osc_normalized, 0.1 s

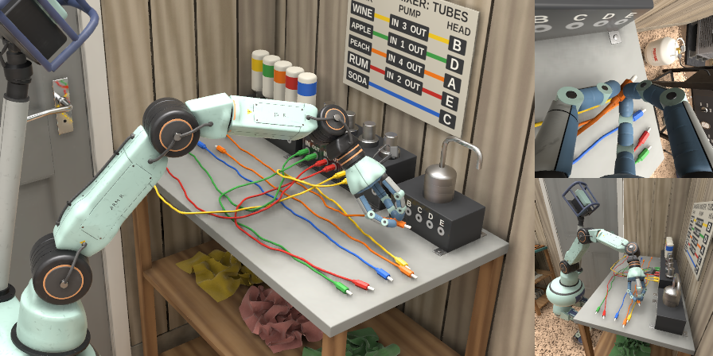R 633 -314 82, 27 -66 -70, -69 -64 33, 8, tips 0 -13 146, 8 4 143, -11 9 146. Base. Camera -453 -1343 975, 51 71 -48, 82 -58 1

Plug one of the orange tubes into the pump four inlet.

[-0.019, 0.049, 0.012, 0.019, 0.013, 0.112, 1.00, 0.000, 0.000, 0.000, 0.000, -0.001, 0.006, 0.000, 0.000, 0.000, 0.000, 0.000, 0.000]
